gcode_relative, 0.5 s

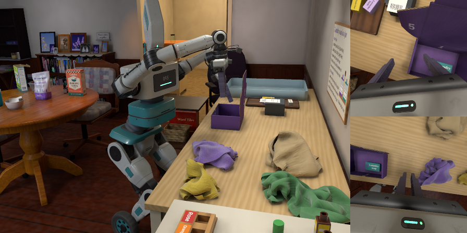R 557 -98 231, 8 3 -100, 33 -94 0, 16. L 401 258 114, 27 26 -93, 67 -75 -2, 104. Base. Camera 1245 -1409 609, -56 76 -31, 81 59 -3

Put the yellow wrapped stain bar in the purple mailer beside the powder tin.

T2 G91 G1 X-8.6 Y120.9 Z-1.4 A1.9 B-1.5 C19.6 S103.9
